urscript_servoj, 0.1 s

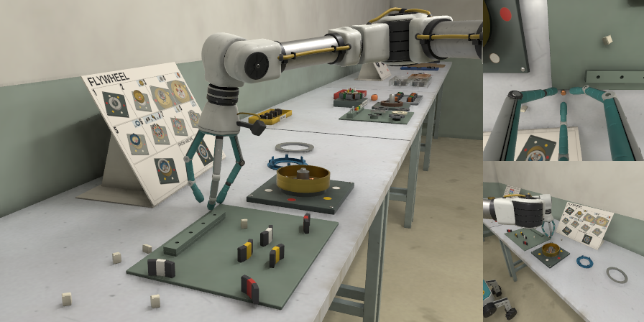R joints 97 50 -96 106 81 -80 -4, 654 -246 16, 14 -1 -99, 49 87 7, 30, tips 0 -21 200, 18 11 199, -18 11 200. Torso joints 256. Base. Camera 207 598 356, 39 -88 -26, -91 -41 0
servoj([1.6911, 0.8760, -1.6676, 1.8436, 1.4136, -1.4021, -0.0639])
rq_move(212)
set_thumb([0.000, -0.021, 0.200])
set_index([0.018, 0.011, 0.199])
set_middle([-0.018, 0.011, 0.200])
set_torso([0.256])
set_base([0.000, 0.000, 0.0000])

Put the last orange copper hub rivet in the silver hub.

servoj([1.6877, 0.8758, -1.6688, 1.8407, 1.4114, -1.3989, -0.0663])
rq_move(211)
set_middle([-0.019, 0.011, 0.200])
set_base([0.000, 0.000, -0.0001])
